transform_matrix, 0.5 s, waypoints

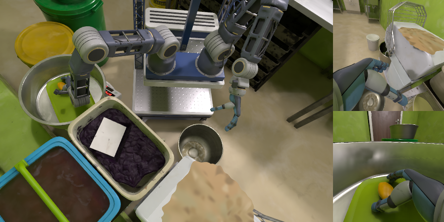R 304 -657 509, -12 -74 -66, -99 10 7, 71, tips 13 -2 105, 20 81 106, 5 81 105, -8 34 55. L 590 83 776, 38 -71 -58, -70 -64 32, 81, tips 13 10 103, 18 -89 104, 3 -89 105, -11 -90 102. Camera 898 -234 1520, -41 12 -90, 3 99 12
right matrix: -0.019 -0.993 -0.121 0.304 -0.664 0.102 -0.741 -0.657 0.748 0.066 -0.661 0.509; gripper: 0.071; thumb: 0.013 -0.002 0.105; index: 0.020 0.081 0.106; middle: 0.005 0.081 0.105; ring: -0.008 0.034 0.055
left matrix: 0.600 -0.701 0.385 0.590 -0.288 -0.638 -0.714 0.083 0.746 0.318 -0.585 0.776; gripper: 0.081; thumb: 0.013 0.010 0.103; index: 0.018 -0.089 0.104; middle: 0.003 -0.089 0.105; ring: -0.011 -0.090 0.102

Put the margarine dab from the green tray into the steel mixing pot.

right matrix: -0.019 -0.993 -0.120 0.303 -0.664 0.102 -0.740 -0.657 0.747 0.066 -0.661 0.511; gripper: 0.066; thumb: 0.013 0.002 0.105; index: 0.020 0.079 0.106; middle: 0.005 0.078 0.105
left matrix: 0.599 -0.702 0.385 0.590 -0.287 -0.638 -0.714 0.083 0.747 0.317 -0.584 0.776
